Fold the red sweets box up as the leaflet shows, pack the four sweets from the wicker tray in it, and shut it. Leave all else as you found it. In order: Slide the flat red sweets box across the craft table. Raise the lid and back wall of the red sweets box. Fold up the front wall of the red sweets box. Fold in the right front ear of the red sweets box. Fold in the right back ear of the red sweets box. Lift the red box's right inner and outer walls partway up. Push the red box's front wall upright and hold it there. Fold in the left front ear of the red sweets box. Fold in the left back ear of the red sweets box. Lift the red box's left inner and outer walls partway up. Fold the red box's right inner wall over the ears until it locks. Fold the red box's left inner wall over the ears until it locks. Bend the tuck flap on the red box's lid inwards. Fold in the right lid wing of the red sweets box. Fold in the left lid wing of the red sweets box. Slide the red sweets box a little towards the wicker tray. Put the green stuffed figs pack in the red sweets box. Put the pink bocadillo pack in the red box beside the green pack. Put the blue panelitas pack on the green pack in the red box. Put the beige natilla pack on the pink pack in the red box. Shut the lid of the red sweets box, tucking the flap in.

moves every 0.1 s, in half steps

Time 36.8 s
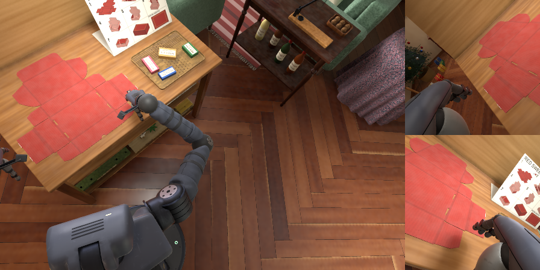C567 R461755379500600500443500582096t515488623i521606624m504606625r487607622l472604602e538753339 L363739305500600500557500418096t515512623i521394624m504394625r487393622l472396602e334719222

hold
R500494500 L500494500
R500482500e500482500 L500482500e500482500
R500466500e500466498 L500466500e500466500
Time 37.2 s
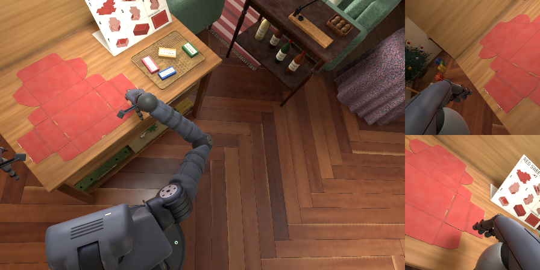C567 R461752379500600500443500582096t515488623i521606624m504606625r487607622l472604602e538752340 L363736306500600500557500418096t515512623i521394624m504394625r487393622l472396602e334717222

R500454498e500454500 L500454500e500454500
R500446498e498452504 L500446498e500452502
R500450500e498454504 L500450500e500454502
R500456500e500458502 L500456500e500458500
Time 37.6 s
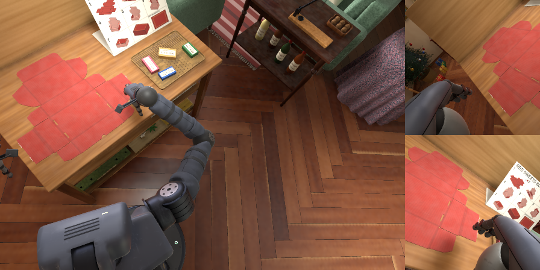C567 R461742379500600500443500582096t515488623i521606624m504606625r487607622l472604602e537742340 L363726305500600500557500418096t515512623i521394624m504394625r487393622l472396602e334707222

R500462500e500462500 L500462500e500462500
R500462500e500462498 L500462500e500462500
R500464500e502462496 L500464500e500460498
R500474500e505466494 L500474500e500466496
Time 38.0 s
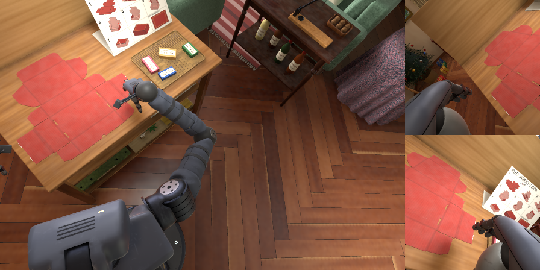C567 R461733379500600500443500582096t515488623i521606624m504606625r487607622l472604602e537733340 L363718305500600500557500418096t515512623i521394624m504394625r487393622l472396602e334699222

hold
hold
L500500500
hold
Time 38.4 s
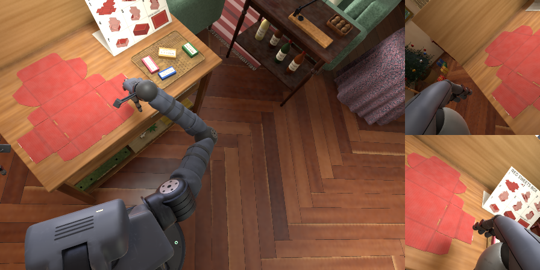C567 R461733379500600500443500582096t515488623i521606624m504606625r487607622l472604602e538731339 L362717305500600500557500418096t515512623i521394624m504394625r487393622l472396602e334697222

hold
hold
B500500496
B500500489
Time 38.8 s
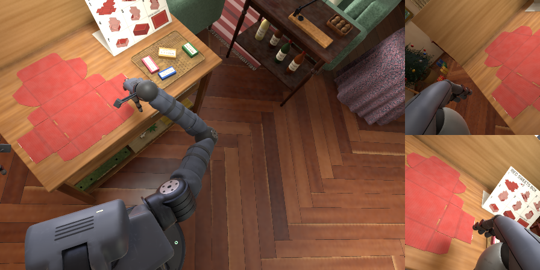C567 R462733379500600500443500582096t515488623i521606624m504606625r487607622l472604602e538731339 L363717306500600500557500418096t515512623i521394624m504394625r487393622l472396602e334697222

B500500480
B500500472
R504500500 L504500500 B500500465
B500500458
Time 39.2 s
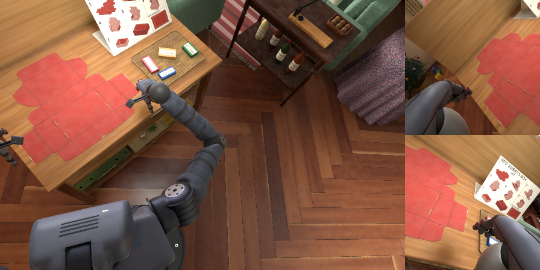C567 R474733379500600500450500586096t515488623i521606624m504606625r487607622l472604602e547731334 L369717314500600500551500414096t515512623i521394624m504394625r487393622l472396602e334697233

B500500452
B500500446
L502498502 B500500440
R502500498 B500500434
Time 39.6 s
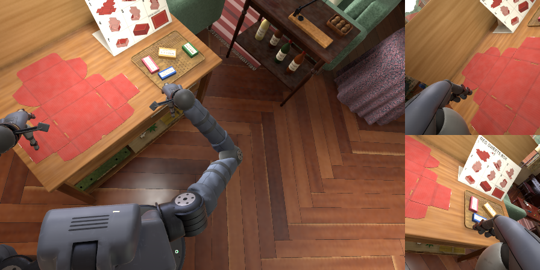C567 R498733377500600500464500593096t515488623i521606624m504606625r487607622l472604602e563731320 L385717329500600500536500407096t515512623i521394624m504394625r487393622l472396602e337697255

B500500430
B500500426
R502498500 B500500423
B500500420
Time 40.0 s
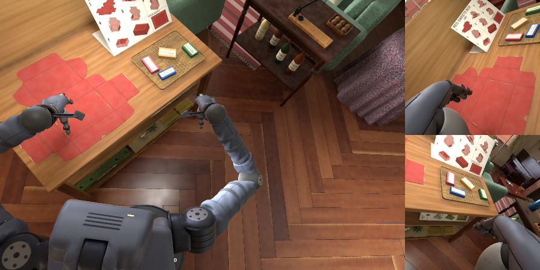C567 R531733367500600500485500599096t515488623i521606624m504606625r487607622l472604602e582731298 L410717346500600500515500401096t515512623i521394624m504394625r487393622l472396602e347697284

B500500418
B500500416
B500500415
B500500415
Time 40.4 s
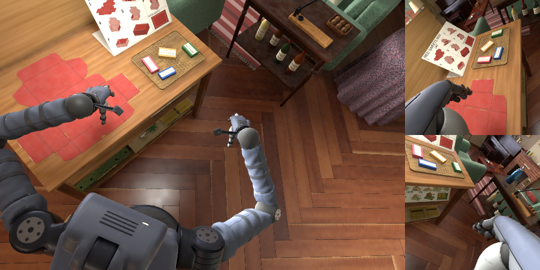C567 R564733348500600500510500599096t515488623i521606624m504606625r487607622l472604602e597731268 L442717358500600500490500401096t515512623i521394624m504394625r487393622l472396602e366697313

B500500416
B500500418
B500500420
B500500423
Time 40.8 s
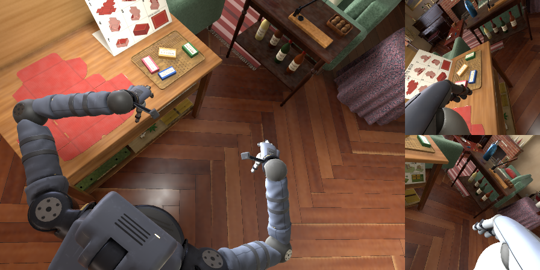C567 R592733322500600500534500594096t515488623i521606624m504606625r487607622l472604602e603731236 L475717361500600500466500406096t515512623i521394624m504394625r487393622l472396602e390697336

B500500426
B500500431
R498500500 B500500436
B500500441
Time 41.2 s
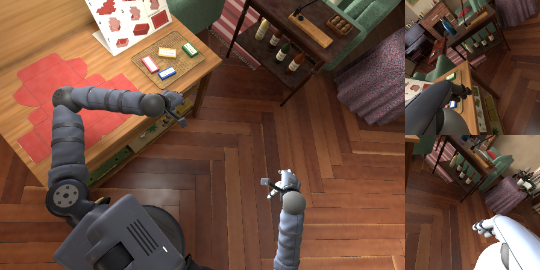C567 R611733291500600500555500583096t515488623i521606624m504606625r487607622l472604602e602731208 L506717356500600500445500416096t515512623i521394624m504394625r487393622l472396602e415697351

L498500500 B500500447
B500500453
B500500460
R498498502 B500500467
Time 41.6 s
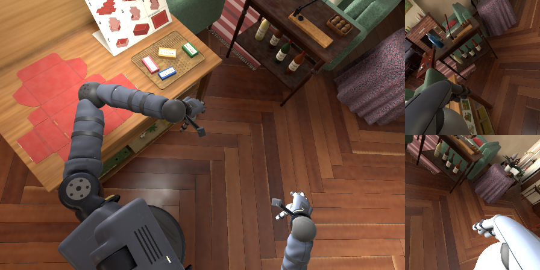C567 R618733272500600500566500575096t515488623i521606624m504606625r487607622l472604602e599731190 L523717351500600500434500425096t515512623i521394624m504394625r487393622l472396602e434697358

L498500502 B500500475
B500500482
R500500504 L496500502 B500500490
B501500496
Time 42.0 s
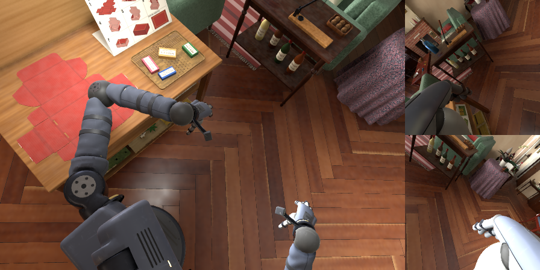C567 R620733266500600500569500572096t515488623i521606624m504606625r487607622l472604602e596731183 L529717348500600500431500428096t515512623i521394624m504394625r487393622l472396602e441697360

B507500500
B516500500
R502502502 B527500500
B536500500
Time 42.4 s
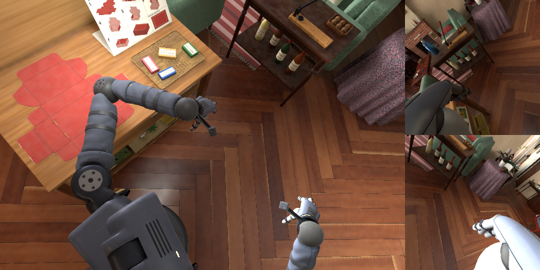C567 R624733270500600500569500572096t515488623i521606624m504606625r487607622l472604602e601731187 L533717352500600500431500428096t515512623i521394624m504394625r487393622l472396602e446697364

B544500501
B551500500
B557500500
B562500500
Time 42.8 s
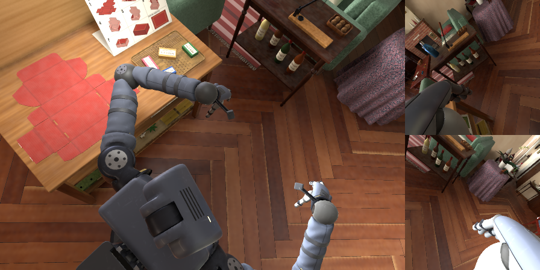C567 R641733288500600500569500572096t515488623i521606624m504606625r487607622l472604602e616731203 L550717370500600500431500428096t515512623i521394624m504394625r487393622l472396602e461697380

B566500500
B569500499
B570500499
B569500500
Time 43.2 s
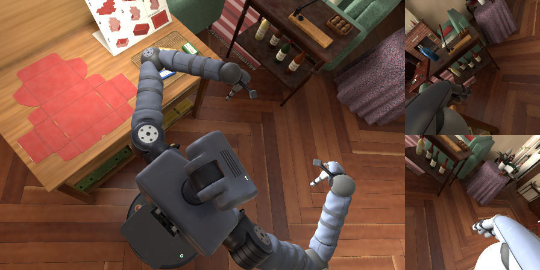C567 R662733309500600500570500572096t515488623i521606624m504606625r487607622l472604602e636731224 L571717392500600500431500428096t515512623i521394624m504394625r487393622l472396602e481697401

B567500500
B564500500
B559500499
B552500500
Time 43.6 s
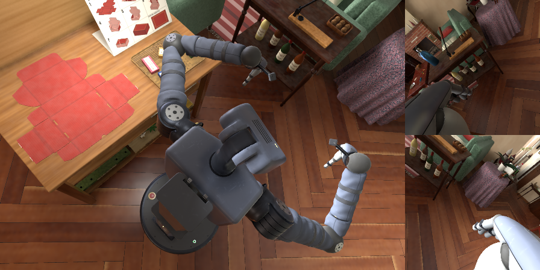C567 R681733328500600500570500572096t515488623i521606624m504606625r487607622l472604602e655731244 L590717411500600500431500428096t515512623i521394624m504394625r487393622l472396602e501697421

B545500500
B538500500
B529500499
B519500500
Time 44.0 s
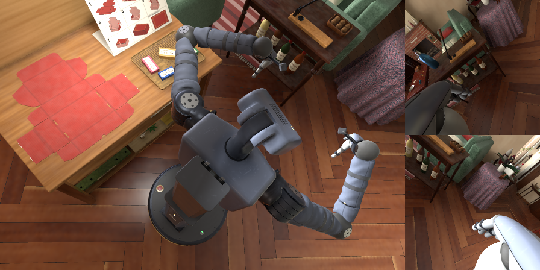C567 R692733339500600500570500572096t515488623i521606624m504606625r487607622l472604602e667731256 L601717422500600500430499428096t515512623i521394624m504394625r487393622l472396602e512697433

B509500500
B502500503
B499500509
B500500518
